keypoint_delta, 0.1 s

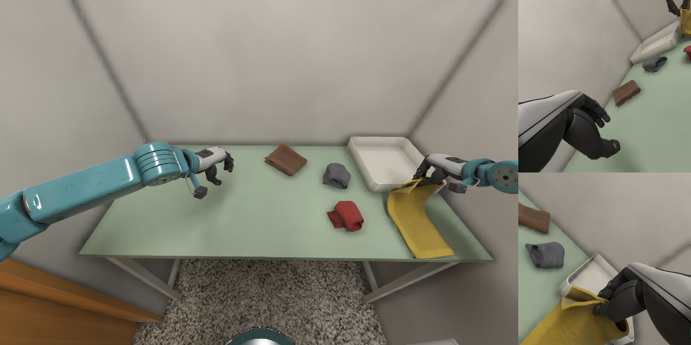R 497 434 386, 0 98 19, 0 -19 98, 0, tips 15 35 125, 21 49 125, 3 48 124. L -108 410 386, 13 97 22, -48 26 -84, 36, tips 15 -21 124, 21 -72 125, 4 -72 126. Base. Head -5 46. Camera 1365, 0 72 69, 100 0 0

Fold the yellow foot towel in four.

R501508465500497524500493523t505537483i497477488m502491495 L500500500498501496502499504t500500500i500499500m500500500 B500500500
